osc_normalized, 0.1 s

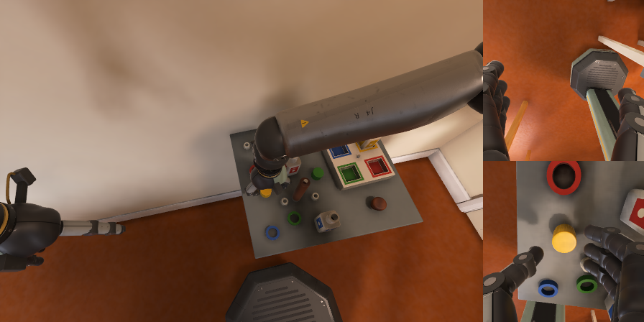R 490 -14 59, 0 1 -100, 24 -97 -1, 47, tips 0 -33 145, 23 32 146, 0 32 147, -23 31 146. L 411 381 277, 0 0 -100, 0 -100 0, 126, tips 0 76 145, 23 -74 147, 0 -74 147, -23 -74 147. Base. Camera 295 65 707, 41 -4 -91, -22 -97 -6

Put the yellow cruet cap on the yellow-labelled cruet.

[0.000, 0.001, -0.050, 0.000, 0.000, 0.000, 0.29, 0.000, 0.015, 0.000, 0.000, -0.007, 0.000, 0.000, -0.010, 0.000, 0.000, 0.000, 0.000, 0.000, 0.000, 0.000, 0.000, 0.000, 0.000, -1.00, 0.000, 0.000, 0.000, 0.000, 0.000, 0.000, 0.000, 0.000, 0.000, 0.000, 0.000, 0.000, 0.000, 0.000, 0.000]
